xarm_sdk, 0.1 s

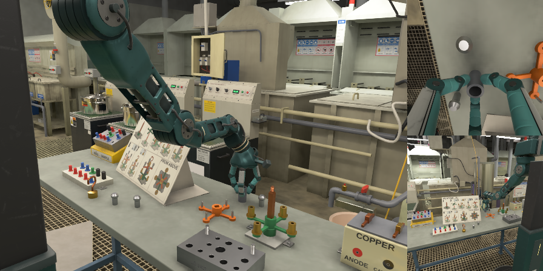R 623 49 40, 0 0 -100, -86 51 0, 23, tips 0 -19 151, 17 10 152, -18 10 152. Base. Camera -225 -583 491, 70 68 -24, 70 -71 1
arm.set_servo_cartesian([623.3, 49.4, 39.7, 180.0, 0.0, -120.7])
arm.set_gripper_position(131)
arm.move_thumb(0.0, -18.7, 151.5)
arm.move_index(16.9, 9.7, 151.6)
arm.move_middle(-18.1, 10.4, 151.5)
base.move(0.0, 0.0, 0.0)

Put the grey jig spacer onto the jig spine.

arm.set_servo_cartesian([622.7, 48.6, 54.6, 180.0, 0.0, -120.7])
arm.set_gripper_position(47)
arm.move_thumb(0.0, -5.4, 144.6)
arm.move_index(-0.9, -0.1, 141.9)
arm.move_middle(-0.2, 0.1, 141.5)
